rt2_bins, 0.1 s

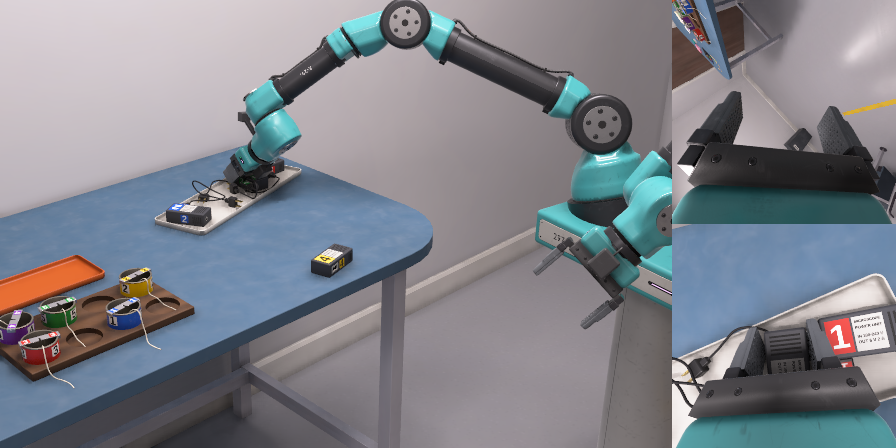R 601 -779 31, 18 -70 -69, -97 -24 -1, 52. L 607 269 182, 62 -35 -70, -28 73 -62, 94. Camera 1596 1137 875, -50 -76 -41, -83 55 0

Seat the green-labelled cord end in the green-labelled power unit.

0 128 130 134 128 128 128 115 128 128 128 128 128 128 0
